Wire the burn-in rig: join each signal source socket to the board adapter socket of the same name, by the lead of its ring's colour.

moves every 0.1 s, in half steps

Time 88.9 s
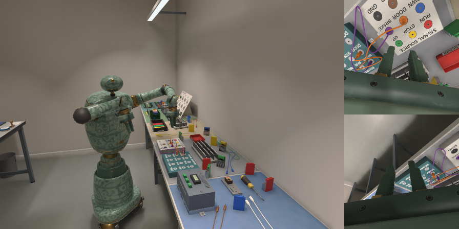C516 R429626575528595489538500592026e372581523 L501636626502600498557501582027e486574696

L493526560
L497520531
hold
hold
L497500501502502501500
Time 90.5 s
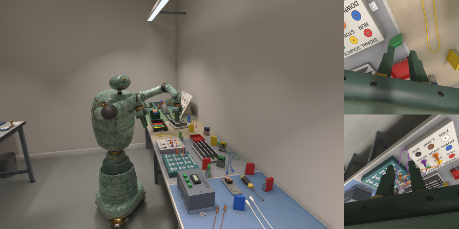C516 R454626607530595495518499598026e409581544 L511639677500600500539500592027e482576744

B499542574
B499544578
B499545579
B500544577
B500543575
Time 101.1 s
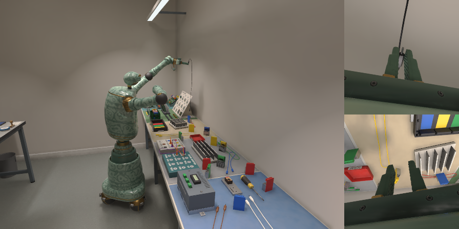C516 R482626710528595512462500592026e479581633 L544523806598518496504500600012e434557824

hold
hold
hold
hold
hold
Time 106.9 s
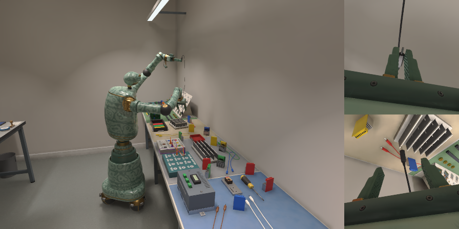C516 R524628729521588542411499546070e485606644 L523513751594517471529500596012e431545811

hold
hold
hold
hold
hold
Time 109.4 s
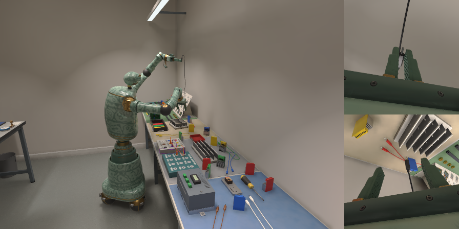C516 R524628729521588542411499546070e485606644 L523513751594517471529500596012e431545811

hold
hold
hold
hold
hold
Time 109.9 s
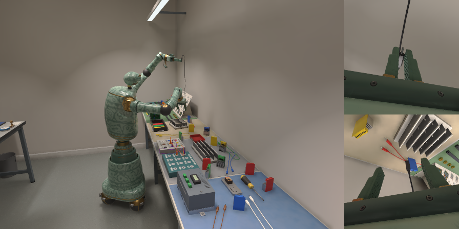C516 R524628729521588542411499546070e485606644 L523513751594517471529500596012e431545811

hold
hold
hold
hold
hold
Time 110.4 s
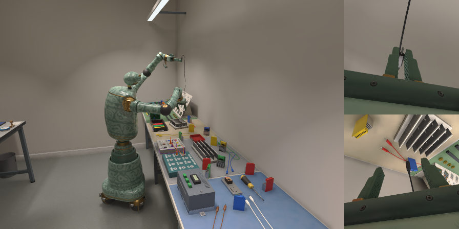C516 R524628729521588542411499546070e485606644 L523513751594517471529500596012e431545811

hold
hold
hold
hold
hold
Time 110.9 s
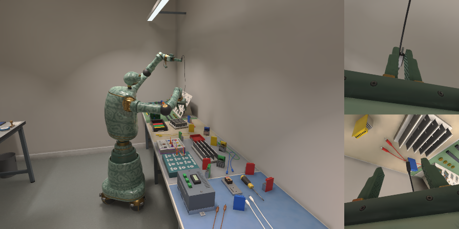C516 R524628729521588542411499546070e485606644 L523513751594517471529500596012e431545811

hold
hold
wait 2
R505520524497500501480
R510542546496498505500
R510548551496498505500
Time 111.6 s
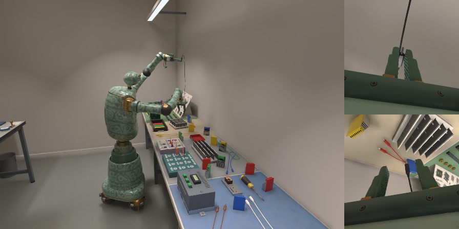C516 R525632734519589541411498545050e486608650 L523513751594517471529500596012e431545811

R509538539497500503500
R504520521499500502500 L496498498
R499506506
hold
hold
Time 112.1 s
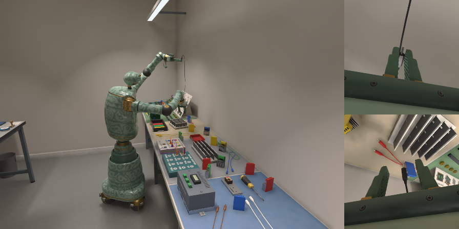C516 R526638739517590540411497545050e487610655 L523513751594517471529500596012e431545811

hold
hold
R508506517500500500484
R517512536502500501500
R519510540
R515504531501500498500
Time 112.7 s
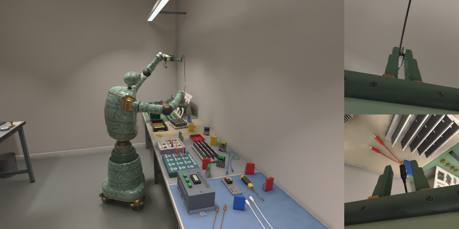C516 R530640745516590540411496545034e487611662 L523513752594517471529500596012e431545811

R506500516
hold
R500498500
R500498500500500500466
hold
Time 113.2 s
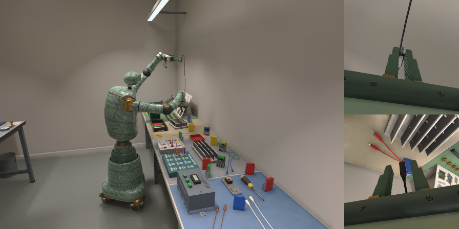C516 R531640747517590540411497545020e488611664 L523513751594517471529500596012e431545811

hold
hold
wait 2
R506492481500504500500 L491516511501506503500
R514484460500510500500 L481534522505512509500
R524472438497516501500 L474548534508520512500
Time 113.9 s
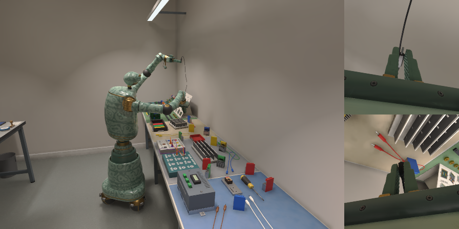C516 R532638743519590540412497548010e488610661 L521517754592520467533499594012e431547816

R529466421496522500500 L469556539510526518500
R532464414497524501500 L466562535509528519500
R533464412497524501500 L468566527509528519500
R533462412497524501500 L472570518510530518500
R533462412496522500500 L474576510510530518500
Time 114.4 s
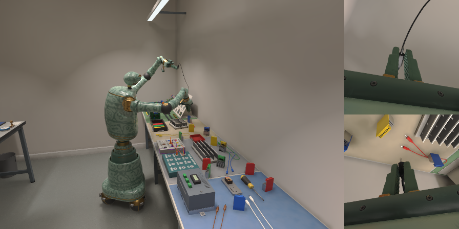C516 R541629720526591533425498566010e486603648 L513534762577537448556499583012e430558830

R534464414496522498500 L474580499510530518500e504536526
R532464414498524499500 L475584491510530518500
R533462412498524499500 L478586481510530518500
R533462412499524497500 L479590473508532517500
R532462414499524497500 L481592465506532516500
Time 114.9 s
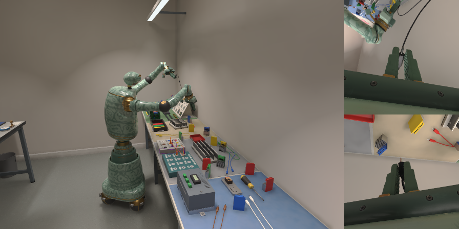C516 R550619696533591525441499581010e483597638 L507557759553552433577503564012e433569835

R532462414499524497500 L482594457506530516500
R532462414499524497500 L484596449506530516500
R532464414499522497500 L485596441506530516500e537536477
R535462413500522496500 L489598432506530516500e542536466
R533462412500524496500 L493600424504532515500e549542454
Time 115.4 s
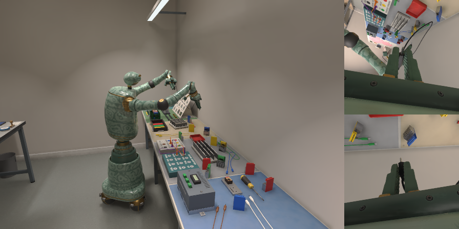C516 R560609673539590517459500591010e481592633 L503583744525562425591513540012e442581830

R533460412500524496500 L495602414504532515500
R531462417501522494500 L498596411502530514500
R526468433501518494500 L502578422502524510500
R518478451500514496500 L502556442501516507500
R508488477 L502528470
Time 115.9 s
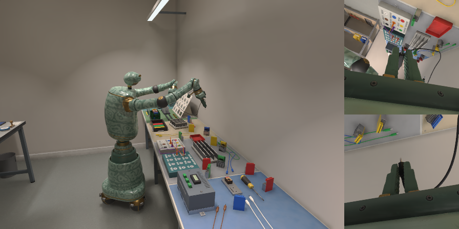C516 R567601653545589510477500597010e480586633 L504606723498565424596523517012e455592814

R501494494 L499508493500502500500
hold
hold
L500498500
hold
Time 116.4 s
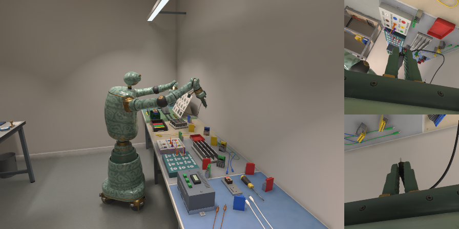C516 R568600652546589510478501597010e480586633 L504608722497565424596523516012e455593813

hold
R497498501500502500500
hold
R500498500500500500500
B501497493
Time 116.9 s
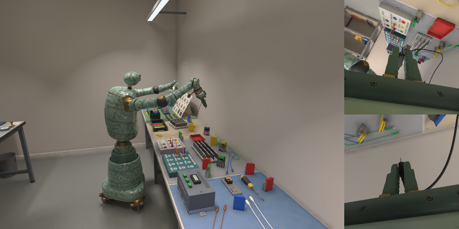C516 R568600652545589509478501598010e480586634 L504608722497565424596523516012e455593813

B502493481
B503487466
B504482452
B505477441
B505475434
